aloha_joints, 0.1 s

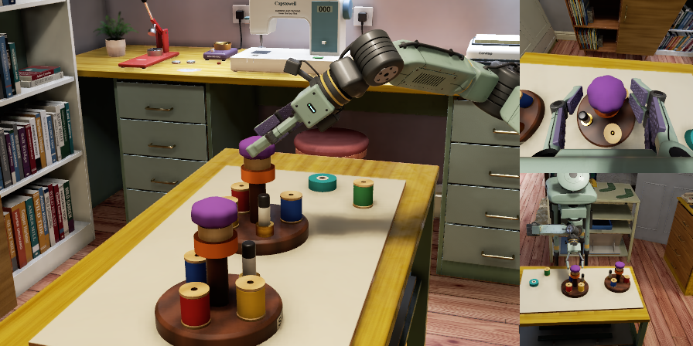R joints 71 101 -66 118 69 -74 -125, 800 -74 191, 79 -3 -61, -4 -100 0, 77. Torso joints 620. Base. Camera 562 1062 537, 20 -92 -33, -98 -20 -2
[1.236, 1.762, -1.154, 2.068, 1.207, -1.288, -2.176, 0.64, 0.620, 0.000, 0.000, 0.000]

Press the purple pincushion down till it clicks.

[1.230, 1.805, -1.096, 2.024, 1.315, -1.346, -2.220, 0.53, 0.620, 0.000, 0.000, 0.000]
